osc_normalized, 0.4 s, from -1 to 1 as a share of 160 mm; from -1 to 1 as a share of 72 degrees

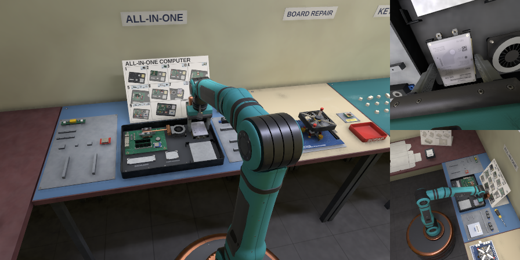R 612 104 19, 0 0 -100, -14 99 0, 77. Camera -293 213 786, 75 -8 -65, -7 -100 3

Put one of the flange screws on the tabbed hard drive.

[0.000, -0.002, 0.077, 0.000, 0.000, 0.000, -0.53]
